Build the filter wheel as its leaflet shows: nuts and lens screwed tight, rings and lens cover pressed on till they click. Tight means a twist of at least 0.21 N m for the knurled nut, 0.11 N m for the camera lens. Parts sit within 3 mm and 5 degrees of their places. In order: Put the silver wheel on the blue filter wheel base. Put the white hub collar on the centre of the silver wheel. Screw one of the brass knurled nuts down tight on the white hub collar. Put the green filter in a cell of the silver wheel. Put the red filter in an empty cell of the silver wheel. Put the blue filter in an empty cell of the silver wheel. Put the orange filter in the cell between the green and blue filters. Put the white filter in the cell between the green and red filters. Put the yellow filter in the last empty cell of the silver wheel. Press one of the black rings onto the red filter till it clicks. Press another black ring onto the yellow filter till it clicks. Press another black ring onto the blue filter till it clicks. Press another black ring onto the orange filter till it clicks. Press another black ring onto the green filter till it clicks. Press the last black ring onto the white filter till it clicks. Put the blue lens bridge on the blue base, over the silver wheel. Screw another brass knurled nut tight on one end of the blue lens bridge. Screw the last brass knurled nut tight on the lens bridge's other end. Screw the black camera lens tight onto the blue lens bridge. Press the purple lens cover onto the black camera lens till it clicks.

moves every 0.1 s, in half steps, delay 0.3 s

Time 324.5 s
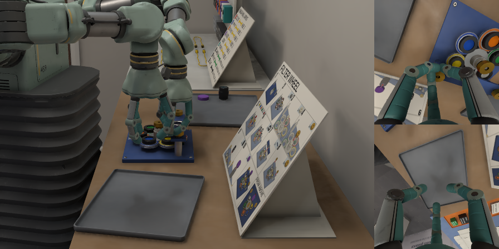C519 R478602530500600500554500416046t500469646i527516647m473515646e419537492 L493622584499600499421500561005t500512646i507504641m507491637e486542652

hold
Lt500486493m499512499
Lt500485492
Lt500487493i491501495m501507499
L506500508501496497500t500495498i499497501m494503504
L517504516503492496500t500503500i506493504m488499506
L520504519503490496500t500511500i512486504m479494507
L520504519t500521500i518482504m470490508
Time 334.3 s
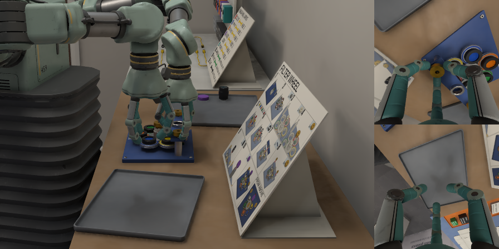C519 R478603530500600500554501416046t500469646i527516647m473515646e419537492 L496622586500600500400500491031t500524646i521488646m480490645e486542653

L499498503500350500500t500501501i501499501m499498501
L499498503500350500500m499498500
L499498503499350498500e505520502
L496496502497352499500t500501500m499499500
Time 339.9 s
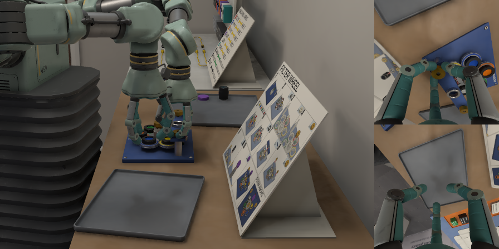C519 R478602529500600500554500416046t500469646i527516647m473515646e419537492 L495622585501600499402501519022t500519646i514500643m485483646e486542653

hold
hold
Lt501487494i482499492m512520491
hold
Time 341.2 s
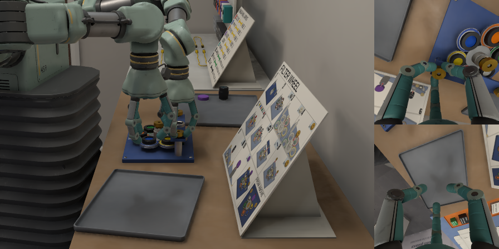C519 R478603530500600500554501416046t500469646i527516647m473515646e419537492 L494622584500600499421501562021t500519646i512498642m482485646e485541652

L497498504500500500500
hold
Lt501487494
Lt501487494i485499493m516521489
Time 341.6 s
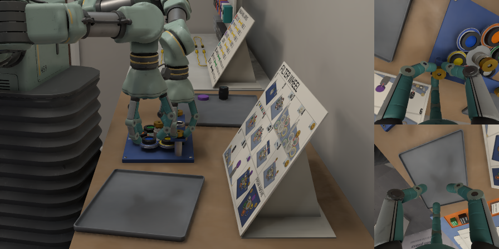C519 R478603530500600500554500416046t500469646i527516647m473515646e419537492 L494622584500600499421501562021t500519646i511498642m481485646e485541652

L501498506500496500500t501492497i492501496m511513495
L506498513501494502500t500499499i498500499m502502499
L509500518501474502500t500501500i501499500m499499500
L508500516501430502500t500502500i501498500m498499500
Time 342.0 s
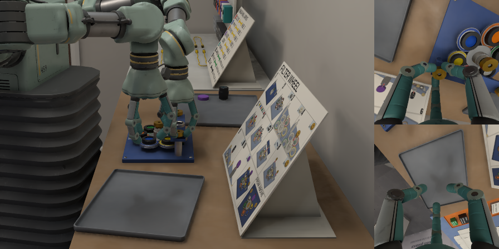C519 R478602530500600500554500416046t500469646i527516647m473515646e419537492 L494622584501600499422501562021t500520646i511498642m481485647e485541652

L507498514500386500500t500503499i501497499m496499500
L504498509500358500500t500506499i504494500m493498500
L504498507500348500500t500506500i507492502m493499500
L500498504500344500500i506488503m497501500
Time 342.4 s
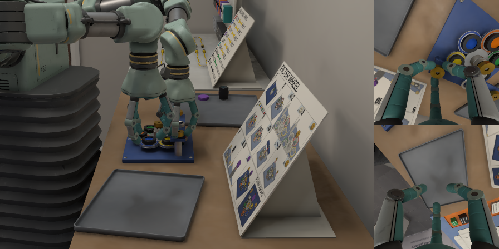C519 R478602530500600500554500416046t500469646i527516647m473515646e419537492 L495622585500600500407500537029t500522646i518498643m480484646e486541653

L496498502500344500500t500502501i505490503m499502500
L496496500500346500500i502495501m500502500
L496498502500346500500m500502500
L497498504499346498500
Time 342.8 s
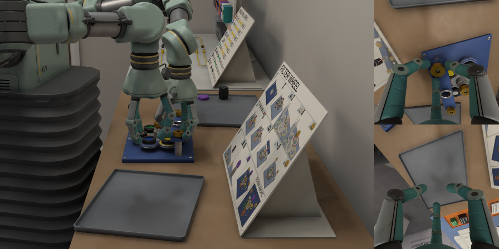C519 R478603530500600500554500416046t500469646i527516647m473515646e419537492 L496622586500600500418500443042t500528646i525485646m475484646e486542653

L499498503499346498500
L499496503499346498500
L496498502498346501500i500500501
L497498504498346501500
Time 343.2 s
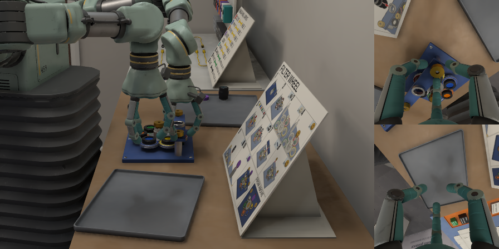C519 R478602530500600500554500416046t500469646i527516647m473515646e419537492 L496622586501600500492500400042t500529647i525485646m475486646e486543653

L497498504498346501500
L497498504500346500500
L499498503500346500500
L499498503500346500500
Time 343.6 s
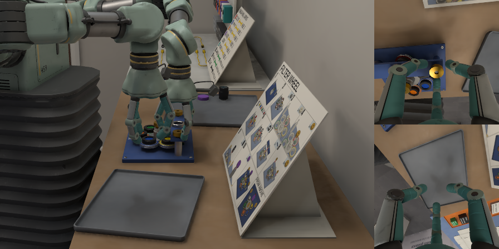C519 R478602530500600500554500416046t500469646i527516647m473515646e419537492 L496622586500600500563500423042t500529647i525486647m474486646e487545654

L499498503500346500500
L496498502500346500500
L496498502500346500500
L496498502500346500500
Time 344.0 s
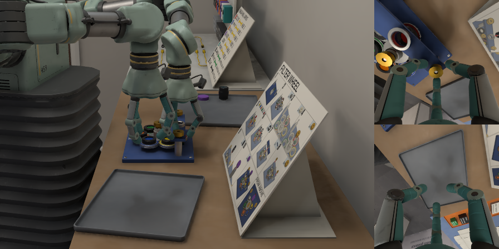C519 R478602530500600500554500416046t500469646i527516647m473515646e419537492 L496622586500600500599500510042t500529647i525486647m474486646e487546654

L499498503499364498500i501499500
L499498503499410498500i500499500
hold
hold
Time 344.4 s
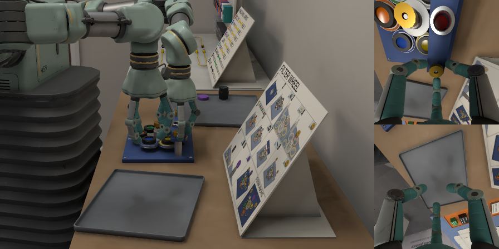C519 R478603530500600500554500416046t500469646i527516647m473515646e419537492 L496622586500600500559499581042t500529647i525485647m474486646e488549655

Li500501500
hold
Lt500497500i498502500m502501500
Lt500495500i495503500m504502500
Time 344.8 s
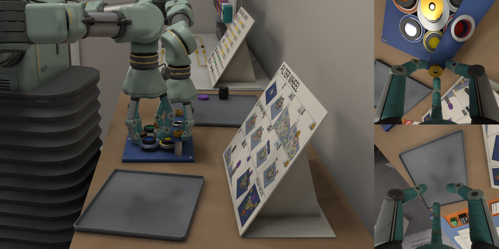C519 R478602530500600500554500416046t500469646i527516647m473515646e419537492 L496622586501600500550499587042t500528647i525486647m475486646e488549655

Lt500495500
L498498501498502501500t500495500i495503500m504502500
L498498501498504501500t500495500i495503500m504502500
Lt500495500i495503500m504502500
L499498503500504500500t500495500i499500499m504502500
L499498503t500500499m504502500
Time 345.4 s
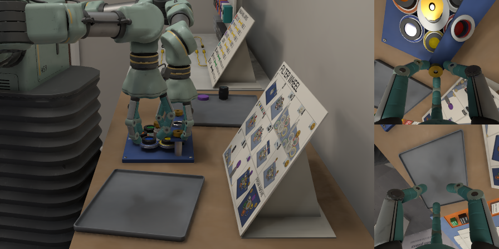C519 R478602530500600500554500416046t500469646i527516647m473515646e419537492 L496622586500600500551500586030t500522647i520489647m479488646e488549655

L499498503500506500500t500501499m501501500
L498498501500538500500t500494497i490506496m506504497
L497498504500580500500t500488496i484509493m512507494
L497498504500620500500t500487495i483511492m513507493
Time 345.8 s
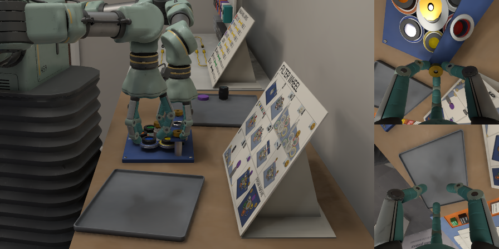C519 R478602530500600500554500416046t500469646i527516647m473515646e419537492 L496622586500600500552500585028t500520647i521488647m482489647e488549655

L497498504499640498500i485512492m514506493
L499498503500648500500t500488495m515507492
L499498503499652498500i485513492m516507492
L499498503500652500500t500487495m517507492
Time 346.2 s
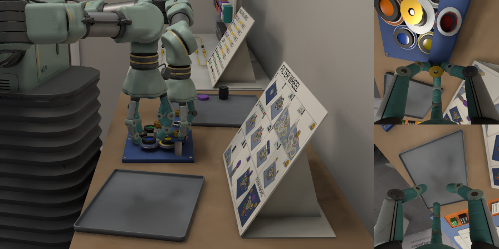C519 R478602530500600500554500416046t500469646i527516647m473515646e419537492 L496622586500600500589500545024t500519646i517488646m482491646e488548655

L499498503500652500500t500486493i483514490m519508490
L499498503500652500500t500485493i482515490
L500498504500652500500m520508490
L500498504499652498500i483515490
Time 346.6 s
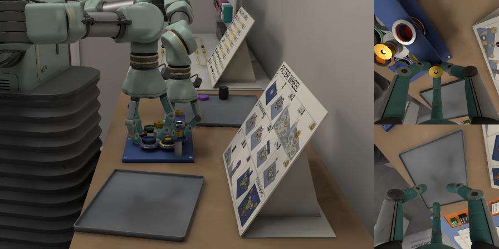C519 R478602530500600500554500416046t500469646i527516647m473515646e419537492 L496622586500600500592500461024t500519646i517488646m482491646e487545654

L500498504499652498500
L500498504499652498500
L500498504500654500500
L500498504500654500500
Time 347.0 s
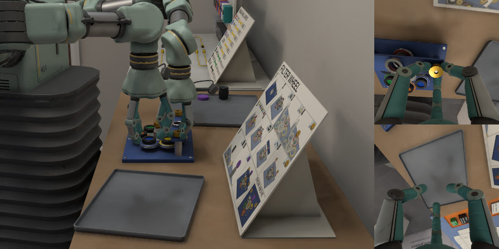C519 R478602530500600500554500416046t500469646i527516647m473515646e419537492 L495622586500600500540500408023t500519646i516488646m482491646e486544653

L500498504500652500500
L502498504500652500500
L502498504500652500500t499484492i484515490m520506490
L502500504500654500500
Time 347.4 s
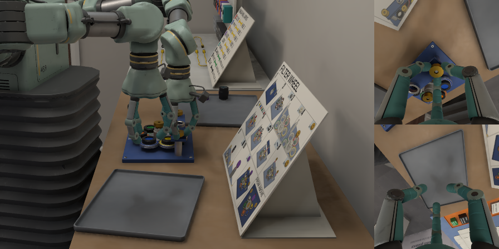C519 R478602530500600500554500416046t500469646i527516647m473515646e419537492 L495622586500600500456500410023t500519647i516489646m482491646e486542653

L502500504499654498500
L502500504499654498500t499484492i485516490m521505490
L502498504501650497500
L502498504502614499500t499483492i488519490m522501490
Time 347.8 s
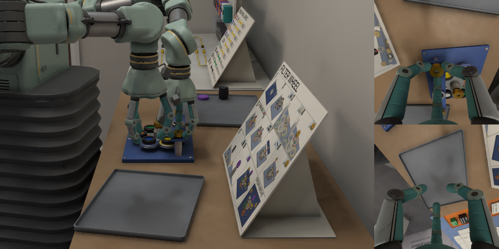C519 R478602530500600500554500416046t500469646i527516647m473515646e419537492 L495622586500600500403500476023t500519647i516488646m482492646e486542653

L501498502500568500500t499482492i490522490m522498491
Lt499481491i493527490m523494491
Lt499480491i493526490m526492491
Lt499481491m527491491
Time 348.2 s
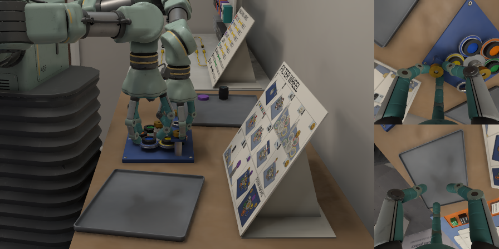C519 R478602530500600500554500416046t500469646i527516647m473515646e419537492 L495623586499600500414499552026t500522647i512484646m479499645e485541652

Lt499481491
L501498502500500500500t498482491i485507492
Lt498483491i487495497m525495490
Lt500491496i482491496m516506491
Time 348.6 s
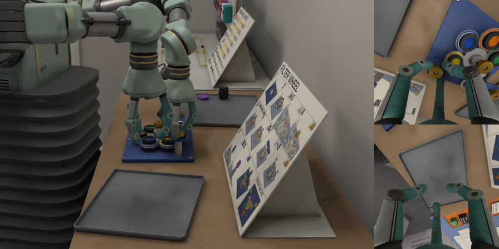C519 R478602530500600500554500416046t500469646i527516647m473515646e419537492 L494622586499600500416499554023t500520647i518503643m480496646e486541653

Lm515508491
Lt500493497i482493495
Lt500492496i484493495m518505491
hold
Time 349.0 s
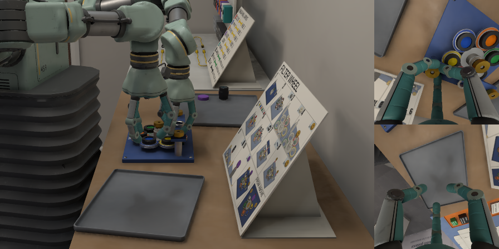C519 R478602530500600500554500416046t500469646i527516647m473515646e419537492 L494623587498600501416498554016t500513644i514508641m483496645e486541653

hold
L508496494498500496500t500496498i494498498m510502496
L510496493497494495500t500501500i499500500m500501500
L511496495497456495500t500501500i501499500m499499500
L509496496498412496500t500501499i501497500m498498500
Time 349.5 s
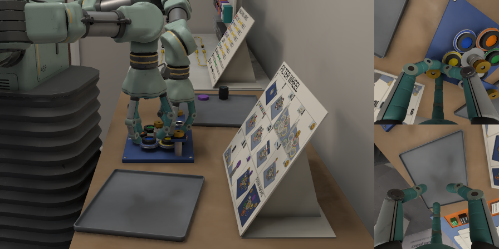C519 R478602530500600500554500416046t500469646i527516647m473515646e419537492 L494623587498600501416498554016t500513644i514508641m482496645e486541653

L505496497499376498500t500501499i503495501m497496500
L505496497499360498500t500505499i509491503m495494500
L503496501499354498500t500506500i509483506m496492501
L501496502497354499500t500506500i507476506m499494501
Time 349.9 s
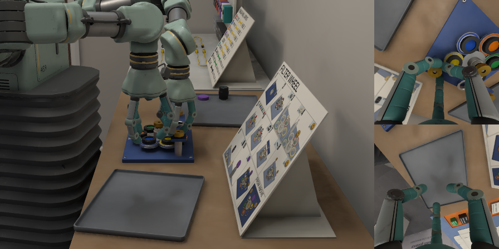C519 R478602530500600500554500416046t500469646i527516647m473515646e419537492 L495623586500600500405500530024t500519646i516513639m480496645e486541652

L497496504498356501500t500505501i504483504
L496496502498356501500t500502501i499490502
L496498502500356500500t500499501m501499501
L496498502500364500500
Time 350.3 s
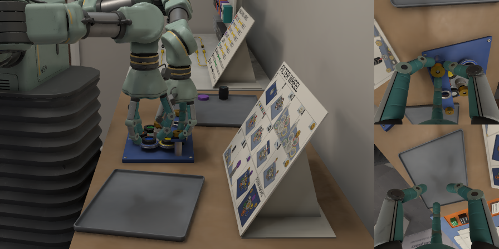C519 R478603529500600500554501416046t500469646i527516647m473515646e419537492 L496622586501600500413500451036t500526646i524493645m476488646e486542653

L497498504500402500500
L497498504500446500500i499500500
hold
hold
